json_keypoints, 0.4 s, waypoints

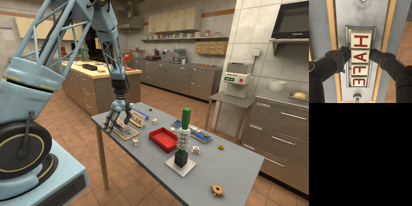R 561 166 844, -5 -1 -100, -98 19 4, 28, tips 0 -28 176, 30 100 175, 0 24 178, -30 95 176. Camera 30 -464 1313, 76 53 -37, 58 -81 2
{"arm": {"points": [567.1, 167.3, 964.0, 585.2, 161.3, 843.1, 537.8, 170.3, 845.2], "thumb": [0.0, -27.9, 175.8], "index": [30.3, 99.5, 174.7], "middle": [0.0, 23.7, 178.1], "ring": [-30.3, 95.3, 175.9]}}

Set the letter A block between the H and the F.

{"arm": {"points": [567.0, 166.7, 980.9, 594.6, 159.2, 859.5, 528.1, 170.9, 862.5], "thumb": [0.0, -38.1, 175.8], "index": [30.3, 113.6, 165.7], "middle": [0.0, 35.0, 178.2], "ring": [-30.3, 112.9, 166.4]}}
